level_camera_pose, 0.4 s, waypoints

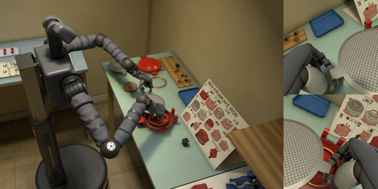R 130 1214 1207, -6 97 22, 97 1 25, 10, tips 16 30 124, 16 64 125, 7 45 63, -10 43 56, -22 42 51. L 77 1215 1413, 8 96 -28, -97 1 -25, 10, tips 15 -30 124, 16 -64 125, 6 -45 62, -10 -42 56, -22 -42 51. Base. Camera 1295, 2 66 75, 100 -4 0
R532804552494597522597501525010t500500500i500500500m500500500r500500500l500500500 L519804603508596472403501475010t500500500i500500500m500500500r500500500l500500500 B500500500

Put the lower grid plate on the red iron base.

R543804534494597522597501524000t506539481i507462479m500500501r500499500l501500500 L530804586509596472403502475000t505460480i507537480m500501501r500501501
